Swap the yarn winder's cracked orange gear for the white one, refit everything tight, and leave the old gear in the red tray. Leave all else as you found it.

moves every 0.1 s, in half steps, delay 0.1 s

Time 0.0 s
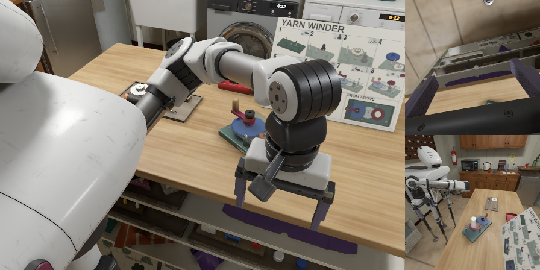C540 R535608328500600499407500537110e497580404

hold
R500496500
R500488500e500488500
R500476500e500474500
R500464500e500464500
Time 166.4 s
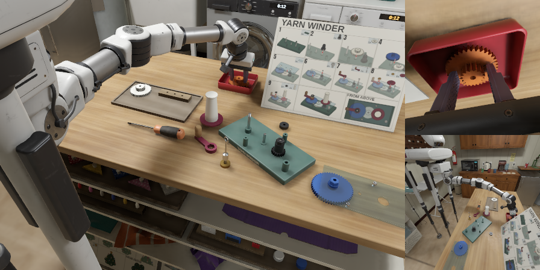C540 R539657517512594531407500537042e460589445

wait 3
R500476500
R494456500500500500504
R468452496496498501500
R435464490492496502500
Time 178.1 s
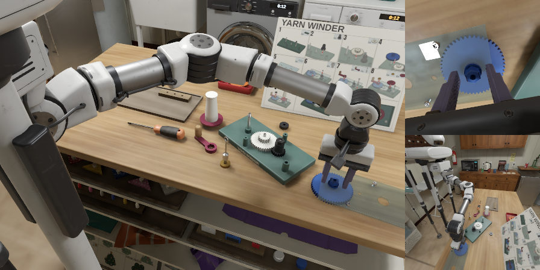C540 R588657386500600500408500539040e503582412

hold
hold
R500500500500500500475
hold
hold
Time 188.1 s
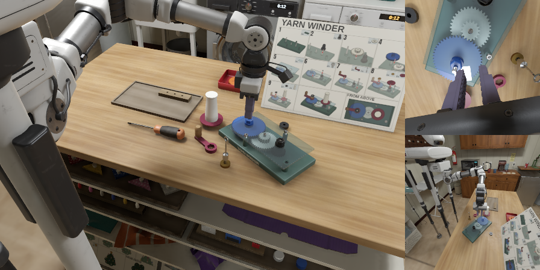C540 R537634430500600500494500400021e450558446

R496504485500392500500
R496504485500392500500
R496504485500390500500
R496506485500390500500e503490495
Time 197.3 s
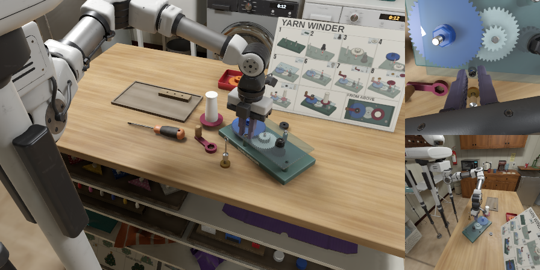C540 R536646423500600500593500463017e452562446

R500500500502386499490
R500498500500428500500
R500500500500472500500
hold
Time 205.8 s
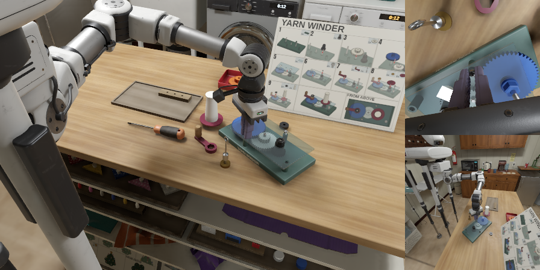C540 R536647423500600500494500600019e450572448

R500502500500528500500
hold
R500500500
hold
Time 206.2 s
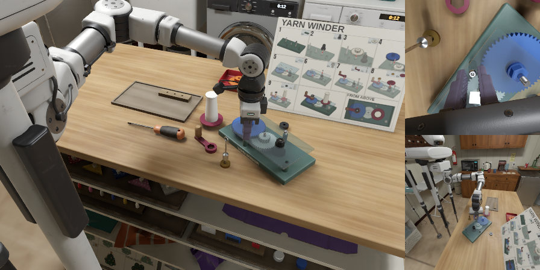C540 R536647423500600500506500600017e450573448

hold
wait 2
R500500500500450500500
R500500500500400500500
R500500500502380499500
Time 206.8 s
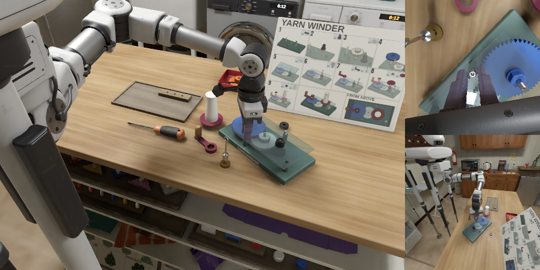C540 R536647423500600500471500596017e450572448

R500500500502378499500
R500500500500378500500
R500500500500378500500
R500500500500378500500
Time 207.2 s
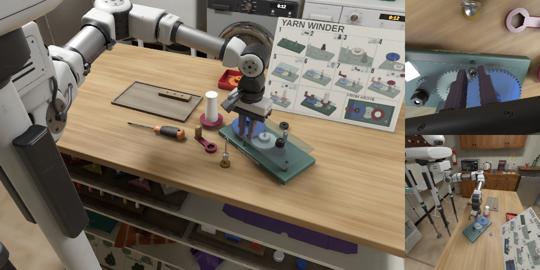C540 R536647423500600500407500537017e451570448

R500500500500378500500e500500500
R500500500500378500500
R500500500500378500500
R500500500500378500500
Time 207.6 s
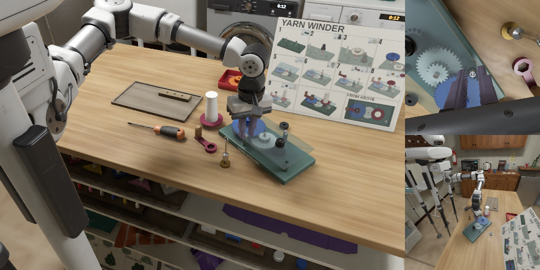C540 R536647423500600500413500451017e451569448

R500500500502378499500
R500500500502378499500
R500500500500378500500
R500500500500378500500
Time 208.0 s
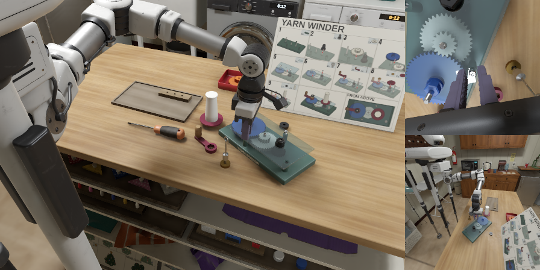C540 R536647423500600500485500401017e451567447

R500500500500378500500
R500500500502378499500
R500500500502378499500
R499500498500378500500
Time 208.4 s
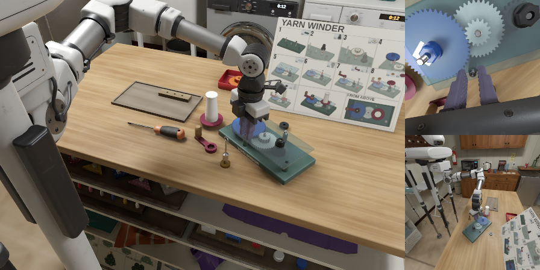C540 R536647423500600500568500427017e452564446

R500498500500378500500
R500500500500378500500
R500500500500386500490
R500500500500428500500
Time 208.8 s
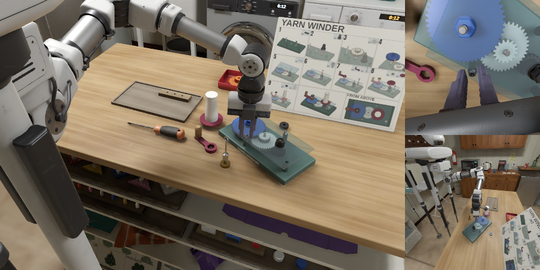C540 R536647423500600500599500512017e453561446

R500500500500472500500
R500500500
R500500500500508500500
R500500500500552500500
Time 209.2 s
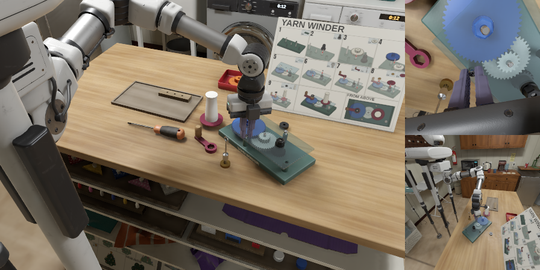C540 R536647423500600500599500516009e453560445

R500500500500596500497
R500500500500618500500
R500500500500622500500
R500500500500622500500
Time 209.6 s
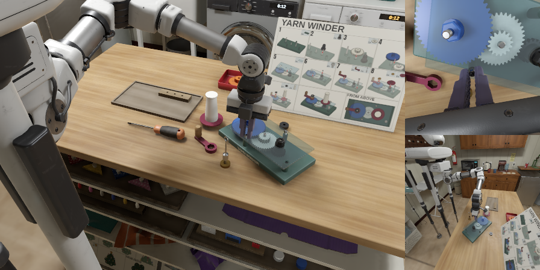C540 R536647423500600500574500433009e452563446

R500500500500622500500
R500500500498622501500
R500500500498622501500
R502500499500622500500
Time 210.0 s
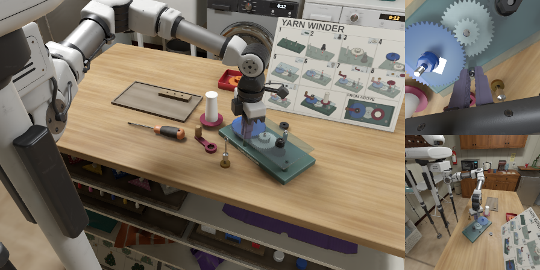C540 R536647423500600500504500400009e451566447

R502500499500622500500
R502500499498622501500
R500500500498622501500
R500500500498622501500
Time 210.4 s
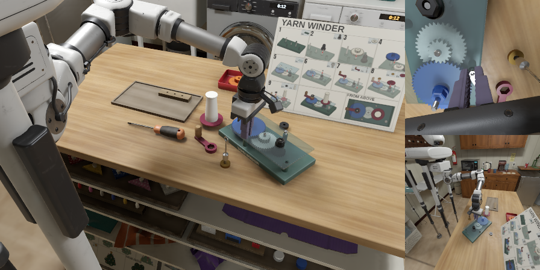C540 R536647423500600500418500443009e451568447

R500500500498622501500
R501500498498622499500
R501500498499622498500
R499500498500622500500
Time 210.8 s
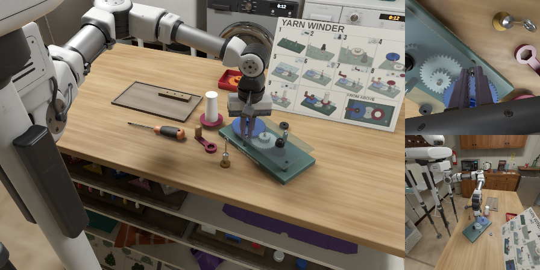C540 R536647423500600500402500518009e450570448

R499500498498622501500
R499500498498622501500
R499500498500622500500
R499500498500622500500
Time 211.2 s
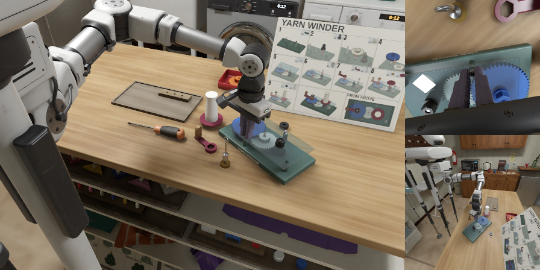C540 R536647423500600500463500593009e450572448

R499500498498614501508
R499500498498572501500
R500500500500528500500
hold
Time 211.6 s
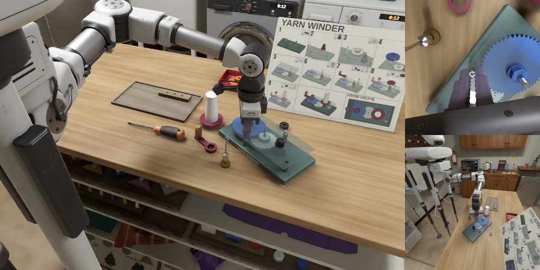C540 R536647423500600500507500600017e450573448

hold
hold
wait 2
R500500500500450500500
R500500500500400500500
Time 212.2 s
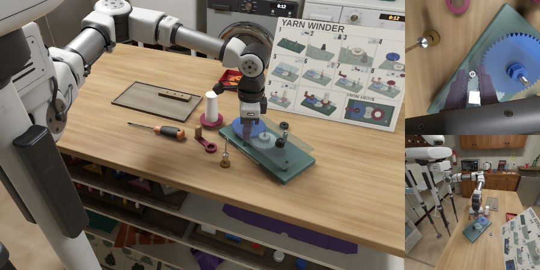C540 R536647423500600500503500600017e450573448

R500500500500380500500
R500500500500378500500
R500500500500378500500
R500500500500378500500e500502500
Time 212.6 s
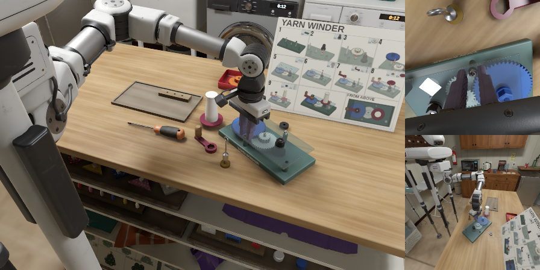C540 R536647423500600500425500566017e450571448

R500500500500378500500
R500500500500378500500
R500500500501378502500
R500500500500378500500
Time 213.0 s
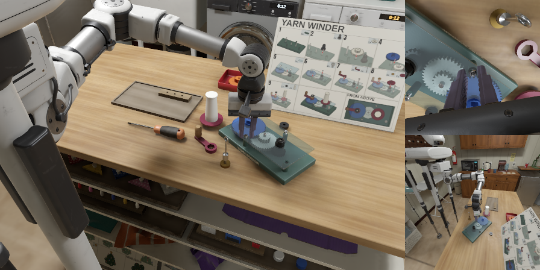C540 R536647423500600500404500471017e451570448

R500500500502378499500
R500500500502378499500
R500500500500378500500
R500500500500378500500
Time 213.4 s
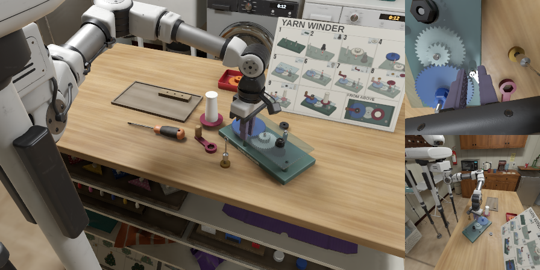C540 R536647423500600500453500412017e451568447

R500500500500378500500
R499500498502378499500
R500500500502378499500
R500500500500378500500
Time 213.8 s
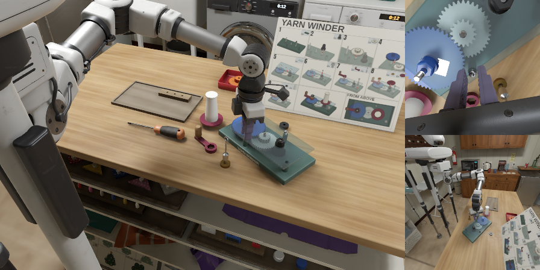C540 R536647423500600500550500413017e452565447

R500500500500378500500
R500500500502378499500
R500500500502378499500
R500500500500386500490
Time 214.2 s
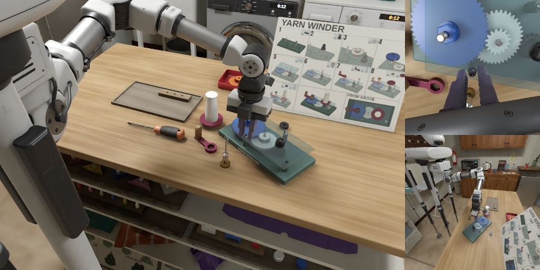C540 R536647423500600500599500485017e453562446

R500500500500428500500
R500500500500472500500
hold
R500500500500508500500
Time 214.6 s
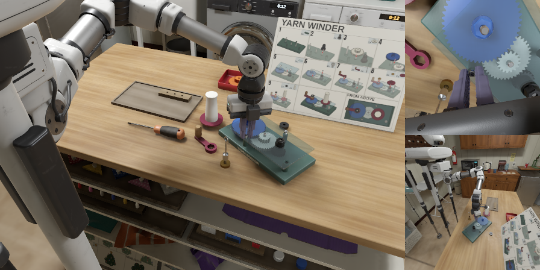C540 R536647423500600500598500518010e453561445

R500500500500548500500
R500500500500588500496
R500500500498610501500
R500500500498614501500
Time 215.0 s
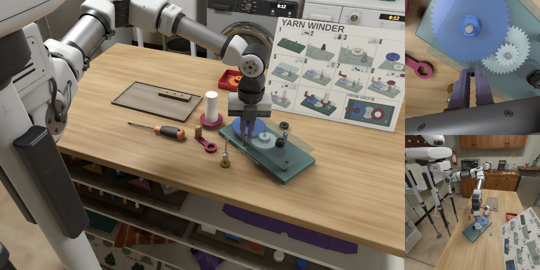C540 R536647423500600500597500475009e452563446

R500500500500614500504
R500500500499612498500
R500500500498612501500
R500500500498614501500
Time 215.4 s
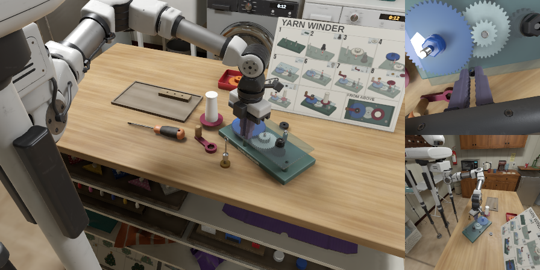C540 R536647423500600500546500411009e452566447

R500500500500614500500
R500500500500614500500
R502500499500612500500
R502500499498612501500
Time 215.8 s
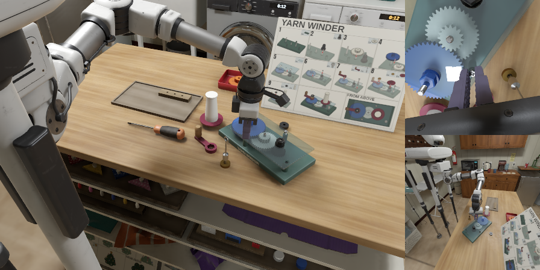C540 R536647423500600500465500406009e451568447

R500500500498614501500
R500500500498614501500
R500500500500614500500
R499500498498612501500
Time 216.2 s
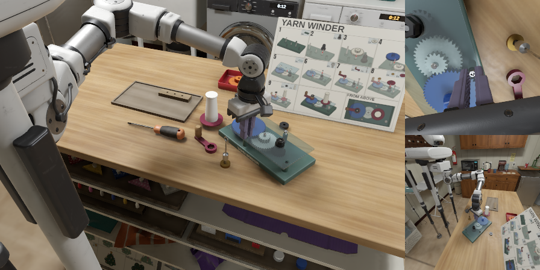C540 R536647423500600500407500463009e451570448

R499500498498612501500
R499500498498614501500
R499500498500614500500
R499500498500614500500
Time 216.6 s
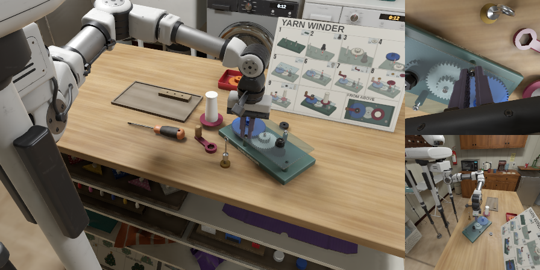C540 R536647423500600500410500544009e450571448

R499500498498614501500
R499500498498612501500
R500500500498612501500
R500500500500606500500
